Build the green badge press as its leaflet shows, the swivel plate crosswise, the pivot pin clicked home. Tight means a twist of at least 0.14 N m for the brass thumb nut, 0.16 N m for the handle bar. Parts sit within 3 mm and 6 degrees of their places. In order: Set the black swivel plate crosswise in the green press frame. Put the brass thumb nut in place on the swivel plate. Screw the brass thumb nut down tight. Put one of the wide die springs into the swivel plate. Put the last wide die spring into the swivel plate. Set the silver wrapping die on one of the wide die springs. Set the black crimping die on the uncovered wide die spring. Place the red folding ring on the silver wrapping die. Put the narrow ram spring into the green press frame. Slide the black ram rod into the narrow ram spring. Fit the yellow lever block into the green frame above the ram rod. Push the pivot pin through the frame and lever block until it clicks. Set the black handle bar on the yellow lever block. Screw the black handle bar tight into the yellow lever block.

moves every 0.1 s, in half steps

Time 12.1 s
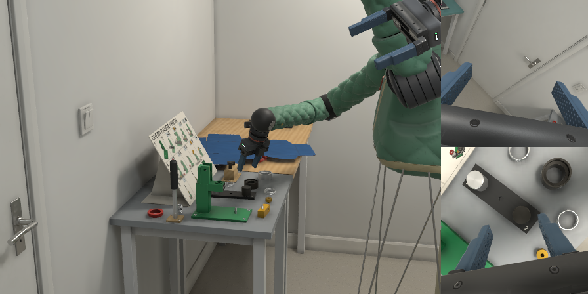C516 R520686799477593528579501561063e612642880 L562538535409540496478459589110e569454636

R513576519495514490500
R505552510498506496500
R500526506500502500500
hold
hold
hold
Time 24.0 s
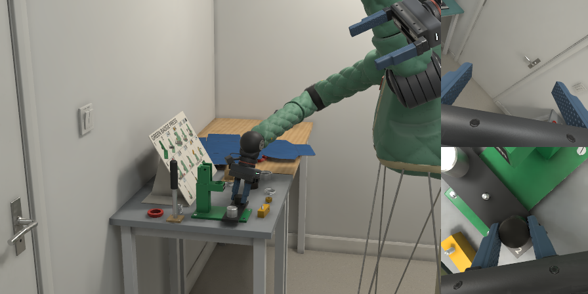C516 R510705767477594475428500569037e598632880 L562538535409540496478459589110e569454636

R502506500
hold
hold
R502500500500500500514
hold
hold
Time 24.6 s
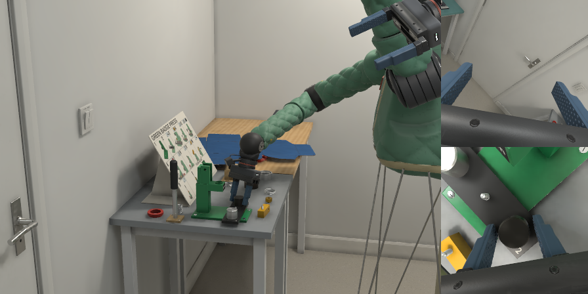C516 R510706767477594475428500569051e598632879 L562538535409540496478459589110e569454636

hold
R502486502
R506466506
R508450507
R513442511500502502500
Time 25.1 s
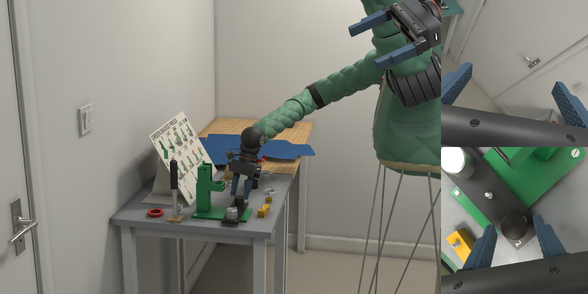C516 R511699768476594475428500569051e599630881 L562538535409540496478459589110e569454636

R525452516500508502497
R542470527498518504500
R562490536496528506500e564494534
R581502549495538508500e589494540
R592506556493544508500
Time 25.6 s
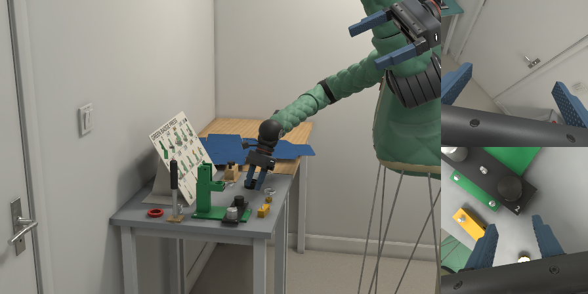C516 R526695777466592479446499584048e613627889 L562538535409540496478459589110e570454636

R596508558493546508500
R581514547495540508500
R558522534496530506500
R531534520498518504500
R511540509498510502500
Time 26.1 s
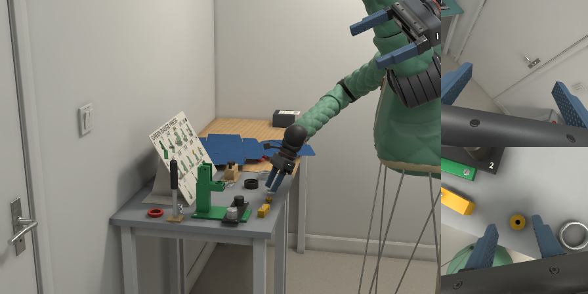C516 R541700786457589486470501595048e635627895 L562538535408540496478459589110e569454636

R500532502
R500514500
hold
hold
hold
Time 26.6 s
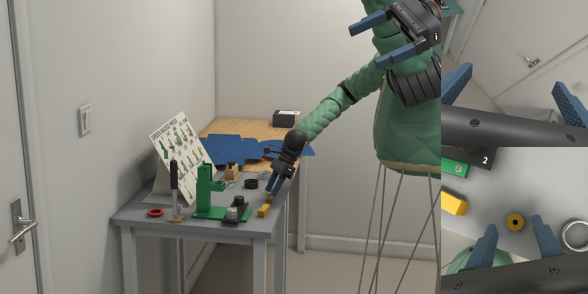C516 R541704787456589486472501596048e636629894 L562538535409540496478459589110e569454636

hold
hold
R500498498
hold
R502498498
hold
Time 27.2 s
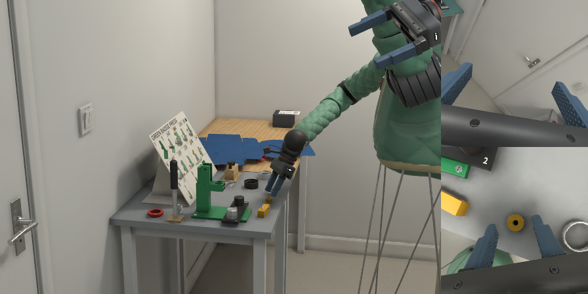C516 R541704786456589486472501596048e636629894 L562538535409540496478459589110e569454636

hold
R500510498502500500500e488504495
R496524498e486510493
R494532496
R494528496
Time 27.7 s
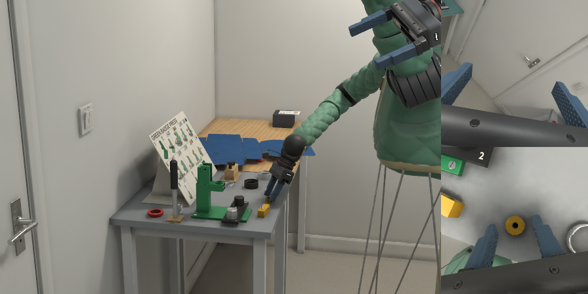C516 R540710786457589487472500596048e634631893 L562538535409540496478459589110e569454636

R498514498
hold
R502498500
R502498500500500502460
R502498500500500500460
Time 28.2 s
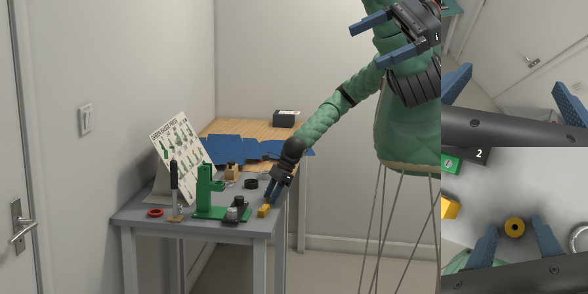C516 R540711786456589487472500596042e634632892 L562538535409540496478459589110e569454636

R500496500500500500460
R500496500500500500469
hold
hold
R502498498
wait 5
R502476500
